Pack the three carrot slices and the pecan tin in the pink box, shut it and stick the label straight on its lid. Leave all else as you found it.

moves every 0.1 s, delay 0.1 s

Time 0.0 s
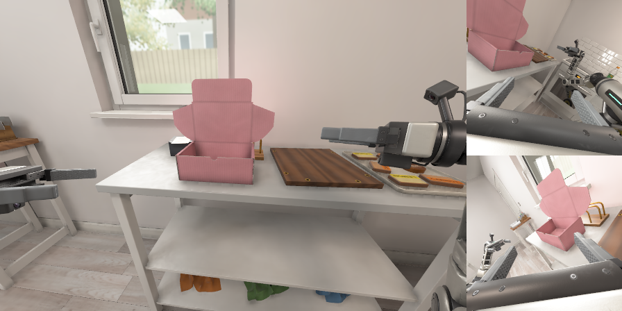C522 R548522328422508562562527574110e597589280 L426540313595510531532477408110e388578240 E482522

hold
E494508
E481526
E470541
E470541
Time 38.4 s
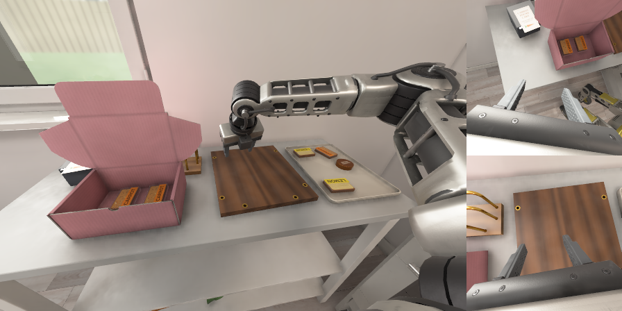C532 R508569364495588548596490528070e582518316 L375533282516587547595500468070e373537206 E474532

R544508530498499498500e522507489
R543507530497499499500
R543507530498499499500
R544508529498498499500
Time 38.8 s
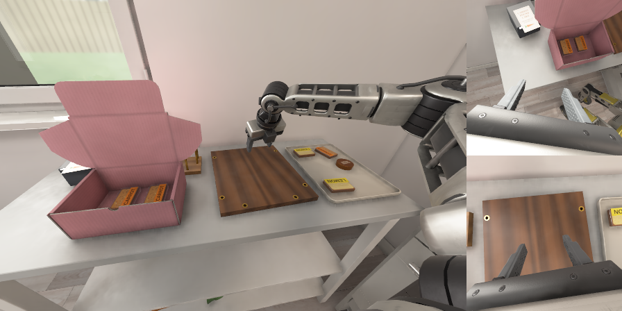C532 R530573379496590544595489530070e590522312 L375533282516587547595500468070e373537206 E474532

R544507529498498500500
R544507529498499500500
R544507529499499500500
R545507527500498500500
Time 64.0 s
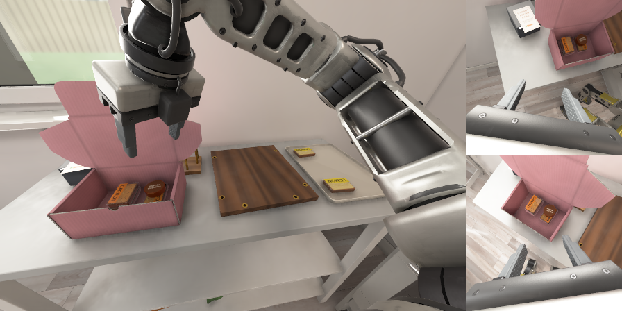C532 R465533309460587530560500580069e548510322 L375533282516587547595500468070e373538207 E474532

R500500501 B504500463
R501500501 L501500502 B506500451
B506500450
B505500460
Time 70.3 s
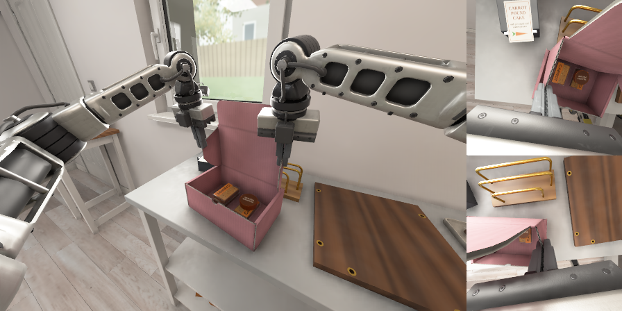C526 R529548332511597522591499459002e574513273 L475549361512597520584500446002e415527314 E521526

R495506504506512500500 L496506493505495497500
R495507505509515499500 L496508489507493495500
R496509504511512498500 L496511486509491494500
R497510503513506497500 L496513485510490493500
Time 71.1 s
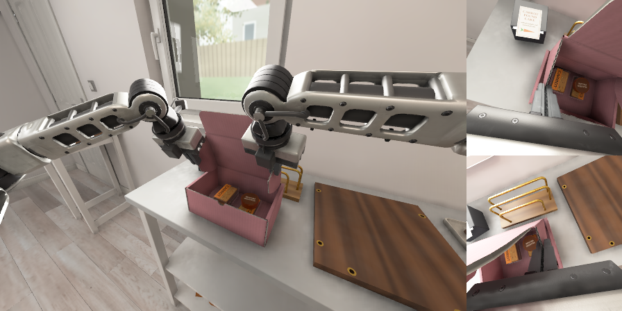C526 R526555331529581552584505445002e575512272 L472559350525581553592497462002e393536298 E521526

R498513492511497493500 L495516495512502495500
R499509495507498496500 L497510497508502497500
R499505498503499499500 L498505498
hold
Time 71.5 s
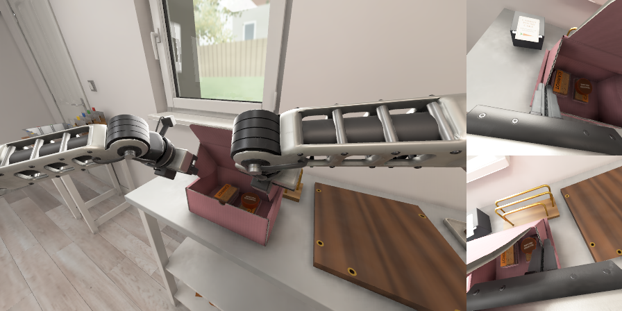C526 R525558329533571562586505449002e575511272 L470564348531571563591497458002e386539290 E521526

hold
L500500501499499500507
L500500500
L500500500500500500500
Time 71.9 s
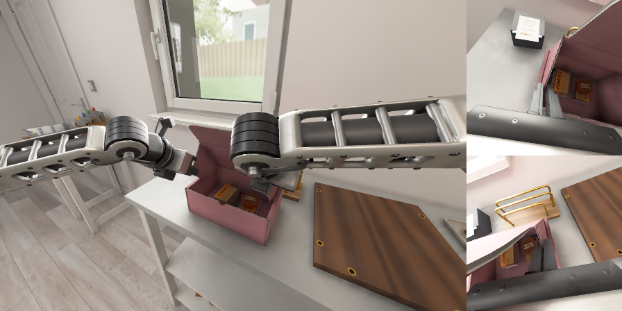C526 R525558329533571562586505448002e574511272 L470564348531571563591497459009e386539290 E521526

hold
L500499499500500500511
L499495496499500500500
L497491493498500500505
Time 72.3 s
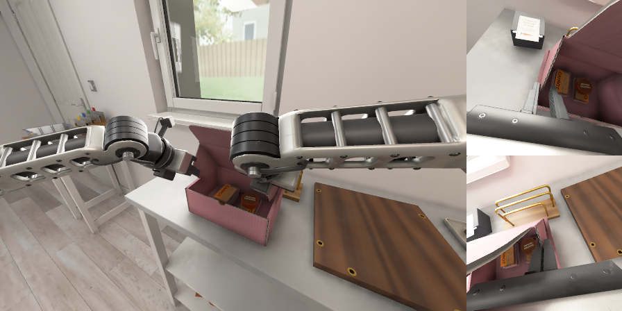C526 R525558329533571562586505449002e574511272 L470563347531572562591497459025e386538290 E521526

L498489493493499498500
L500488494487499495500
L502488498481498492500
L504490502475498489500
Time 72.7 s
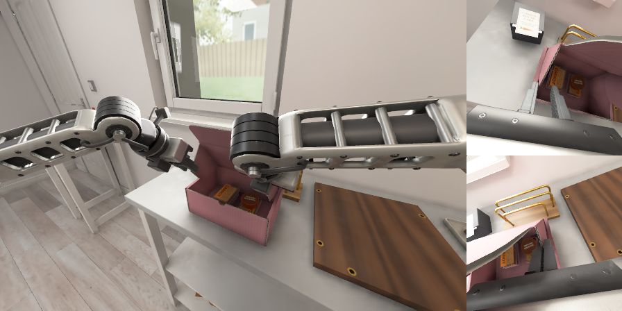C526 R525558329533571562586505449002e574511273 L470557345537581545591479464025e387537291 E521526

L503491504472498487500
L500491504471498486503
L497489502470499485500
L494488502471499485503
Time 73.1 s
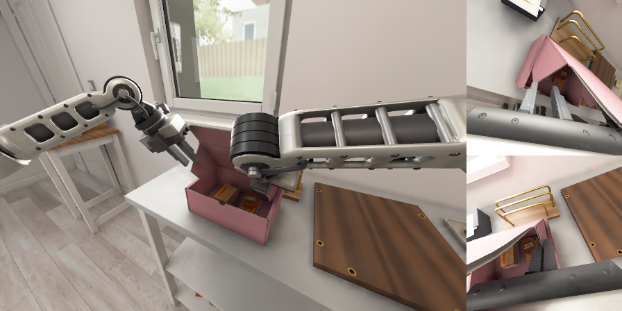C526 R525558329533571562586505449002e574511272 L470553346552584513585451480028e391537296 E521526

L493487502471498485500e507498507
L494486502471498484500
L494484503471498484500
L494484504471498485500
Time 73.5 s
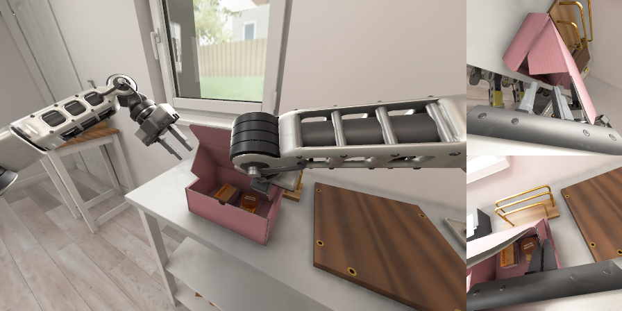C526 R525558329533571562586505449002e574511272 L467547347571567480570429510029e395536300 E521526

L495483504471498485500
L497483505471498485503
L499482506471498485500
L500482506472498485505
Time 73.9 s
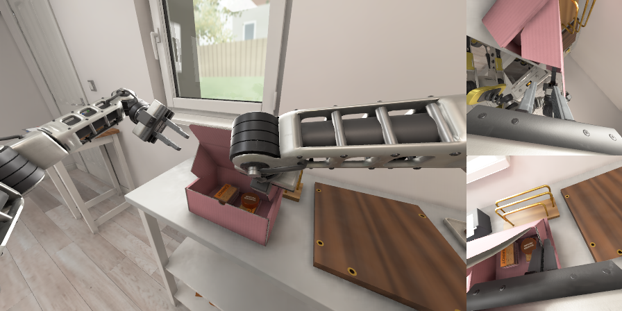C526 R525558329533571562586505449002e574511272 L465538350585530457550428549034e400539305 E521526

L501484506474499486500
L502486506477499488500
L503489505483499492500
L502493503490499495500
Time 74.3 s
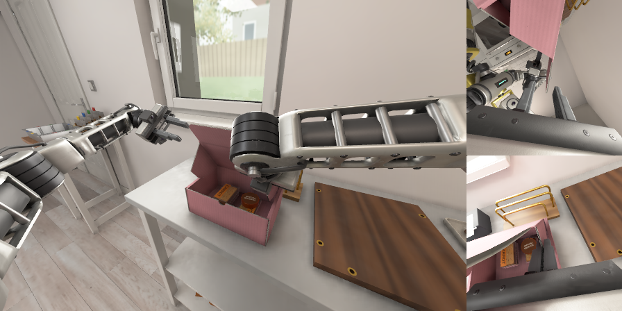C526 R525558329533571562586505448002e574511272 L466532352588503453539440570034e404543308 E521526

L501497501495500497500
hold
hold
L505500498
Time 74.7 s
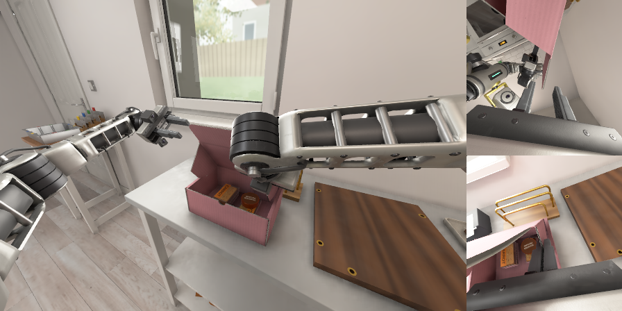C526 R525558329533571562586505448002e574511272 L466532352588500453538441572034e404543308 E521526

L510500495500500500486
L516500491
L519501489501500500500
L517501491
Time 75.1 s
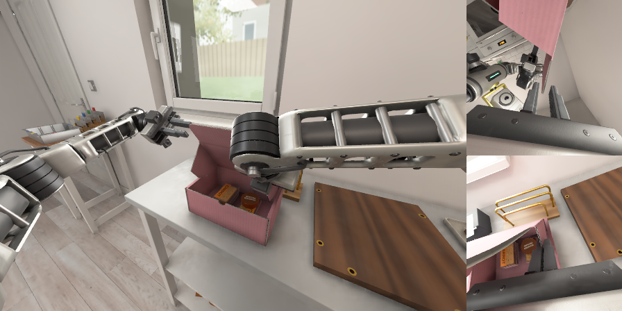C526 R525558329533571562586505449002e574511272 L472532349588500453538441571020e402544307 E521526

L512500494500499500480
L506500497
R500502500499499501514 L502500499500500500500
hold
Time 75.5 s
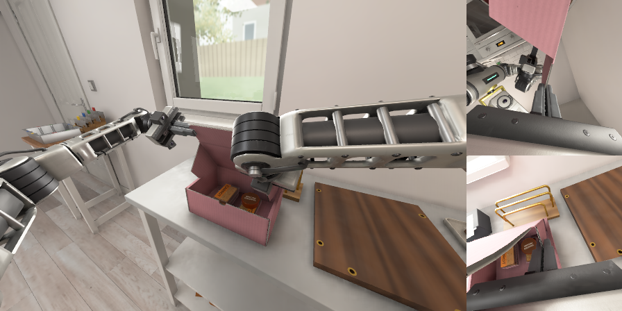C526 R525558329533571562585505448007e575511272 L475532347589500454537441571002e401544306 E521526

hold
hold
R499498500 L501501499501500500500
R498495496 L500503498504500498500
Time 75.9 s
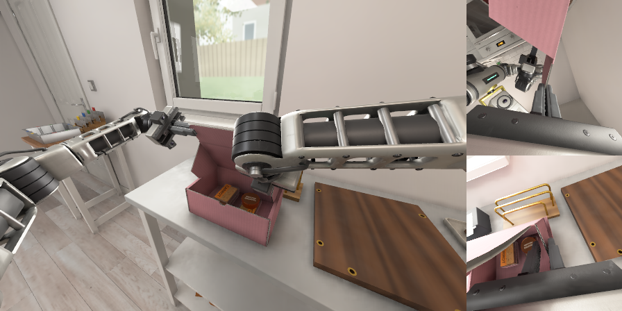C526 R525558328532572562586505449016e575511272 L475532347589500454537439571002e401544306 E521526

R497489491500500500513 L499505496509501496500
R501481484500497499500 L497509492515501493500
R508476478499492499511 L495513490521500489500
R516475477497487499500 L495516489525500487500
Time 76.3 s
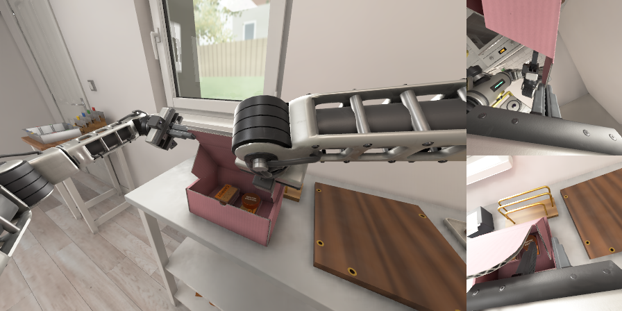C526 R525551322529571564589504454040e579507269 L474535344589500454529423556002e398546303 E521526

R520479480495483499511 L495517490527500486500e490504490
R515489489495478499500 L495517491528500486500e491502491
R507497498494474499511 L495518492528501486500
R502504504493472498500 L496518494528500486500
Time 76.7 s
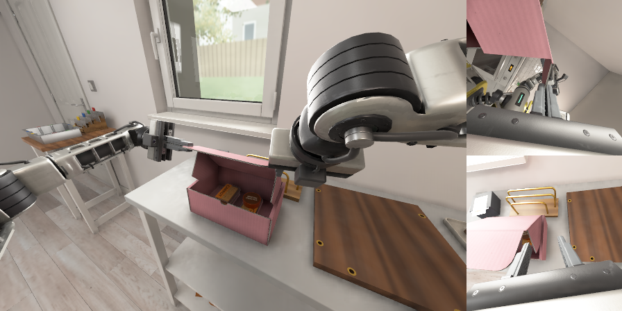C526 R532546317506577563600500490062e595509260 L471544339588500453508402516002e394548299 E521526

R500507507493471498511e520516491 L497518495528500486500
R499508507494471498500 L497518496528500486500
R499508506494471498511 L498518498528500486500
R500508506493471498500 L499518499528500486500
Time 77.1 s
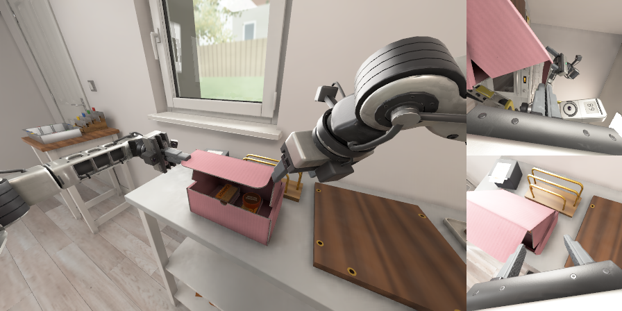C526 R531549319482583553594498534084e602516257 L471552338589500454487404475002e393551297 E521526

R500508506494470498511 L500517501528500486500
R500508505494470498500 L501517502528500486500
R501507505494471498511 L501516503527500486500
R501507504494471498500 L501515504526500486500
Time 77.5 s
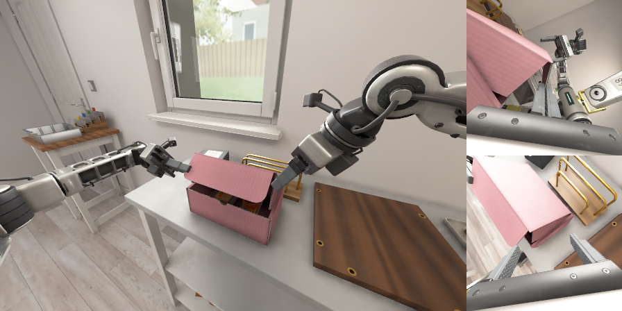C526 R532552322465588532570501572106e603524258 L471559339589500454469427440002e394555298 E521526

R501507503494473498504 L502513504525500487500
R501506503496479499500 L502509504519500491500
R501503502497486499500 L501506502512500494500
R501501500499493499500 L500503501506500497500
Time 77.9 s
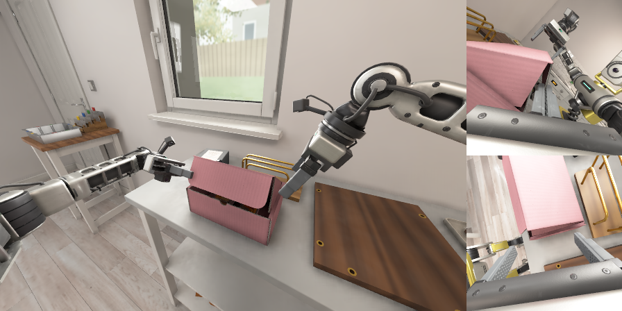C526 R532554323460590516548506588110e600527263 L472562340589500454461447425002e396558299 E521526

hold
hold
hold
hold
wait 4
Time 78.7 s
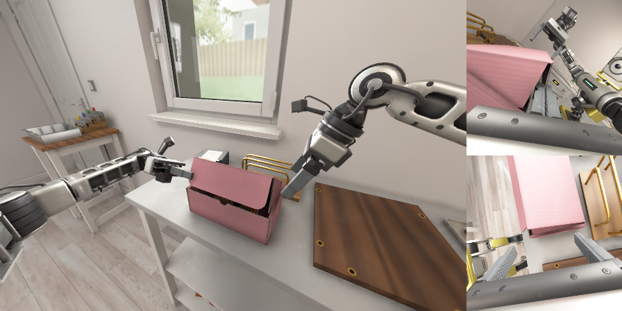C526 R532554323460590516547505588110e600527263 L472562340589500454461448424002e396558299 E521526

R493501504
R484501509
R472501516
R463501521
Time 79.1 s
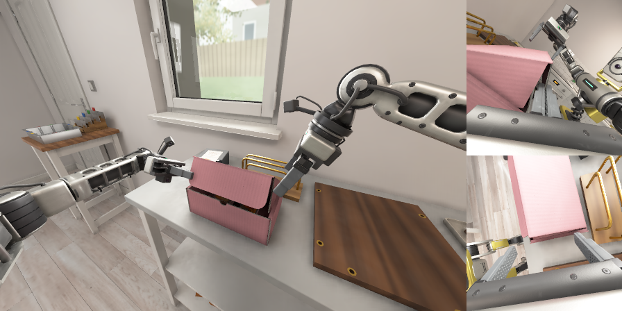C526 R525555327460590516546505588110e594527267 L472562340589500454461448424002e396558299 E521526

R459501522500500500500
R459501522
R461504521500500500500
R466507518
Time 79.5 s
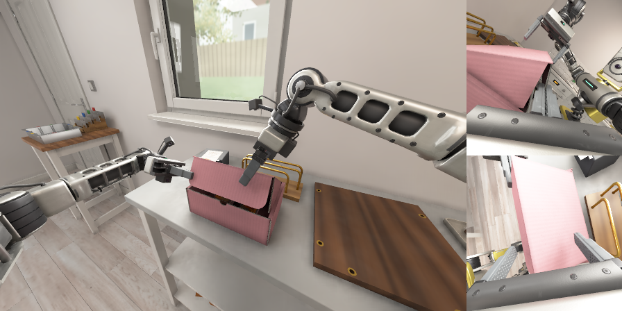C526 R506556337460591514546506588110e576525276 L472562340589500454461448424002e396558299 E521526

R477512512
R486517507
R493516503
R496511501 L499499499501501500510
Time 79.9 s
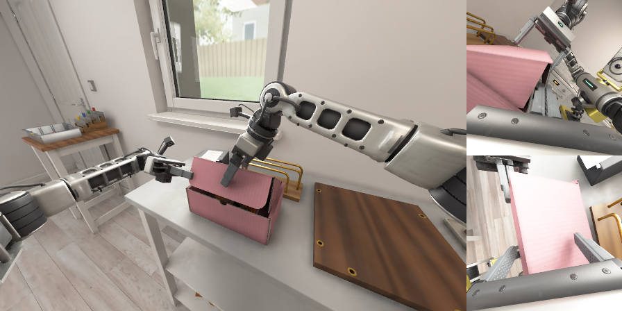C526 R500563340460590515546506588110e568528279 L472562340589500454461448424004e396558299 E521526

R499505500 L499499499501501500507e499496500
L497499500
L489500505
L481500509502500500500
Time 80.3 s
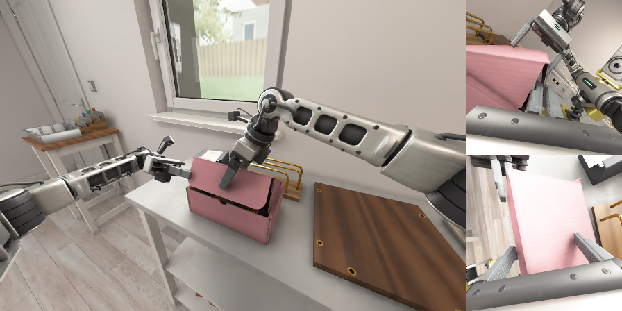C526 R499563340460590515546505588110e568528279 L469562341588500453460448424007e396557299 E521526

L484503510508501500500
R501502501 L492507509515502501493
L500509508520503501500
L503510507523503501500
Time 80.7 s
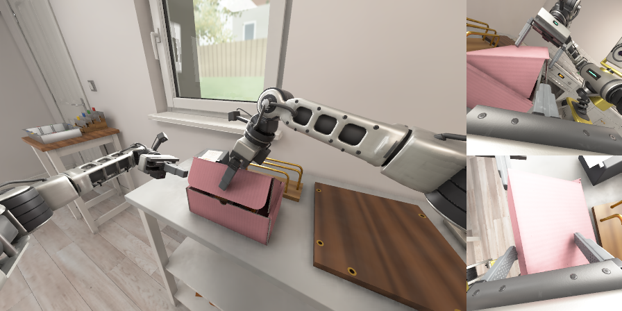C526 R499563340460590515546505588110e568528279 L465564345587511452458465416000e399557302 E521526

L505511507525503501500
L505511506524503501500
L506511505519503501500
L505512503514502501500
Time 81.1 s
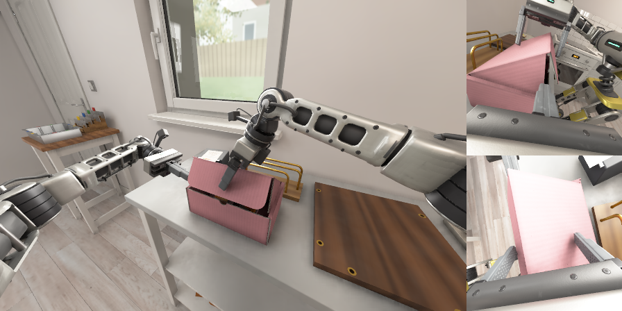C526 R499563340460590515546505588110e568528279 L468570347584529455454497411000e400556303 E521526

L504510501507501500500
R501502501500500500495 L503508500
R502502502 L502505500
R502501503500500500489
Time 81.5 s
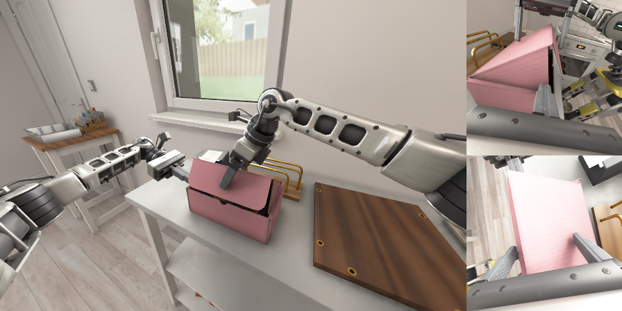C526 R500563340460590516546505589106e569529279 L469572348584531456454500411000e401557303 E521526

R503501504
R502502504500500499493
R503502505501500499500
R503503505
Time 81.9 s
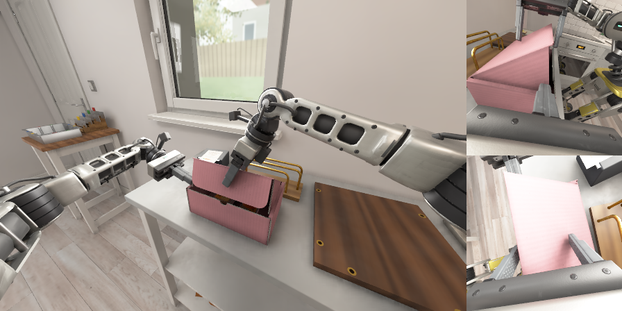C526 R500563342461591516546504589090e568528280 L469572348584531456454500411000e401557303 E521526

R502503504501501500500
L501502500
hold
hold
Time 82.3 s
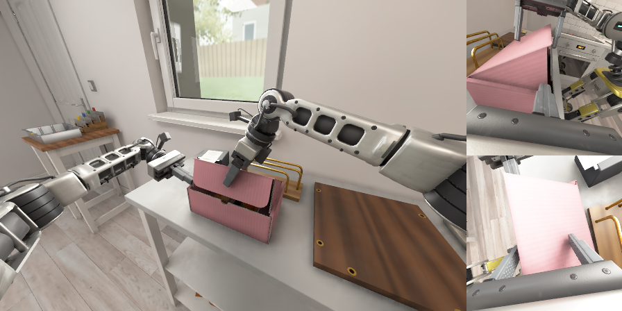C526 R501563342461590517546503589090e568528279 L469572348584531456454500411000e401557303 E521526

R501503501502500499500
R500506500505500497500
R500508499507500496500
R499508498508500496500
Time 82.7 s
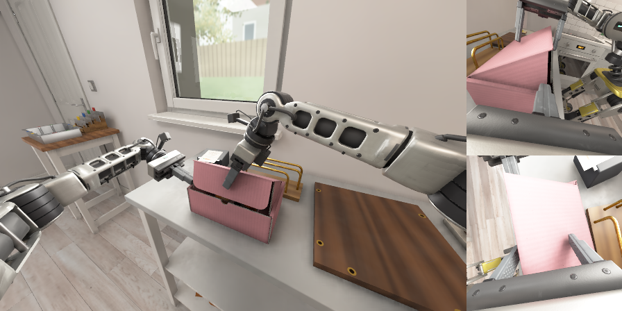C526 R500565342464590523546496589090e570528279 L469572348584531456454500411000e401557303 E521526

R499508498508501496500
R499508497507501496504 L500501500500500501500
R499508497505500497500 L498497502501499501500
R499507496502500499512 L495493506503499502510
